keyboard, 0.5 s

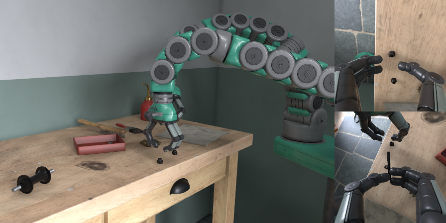R 9 263 1101, 2 80 -59, -95 21 24, 0, tips 0 -10 129, 12 7 130, -12 7 130. L -9 313 973, 1 100 0, -81 1 59, 29, tips 0 24 129, 12 -23 131, -12 -23 131. Camera 357, 0 20 98, 100 -2 0

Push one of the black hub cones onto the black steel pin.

R> d48 r11 w51 k13 q11 j10 L> f2 x1
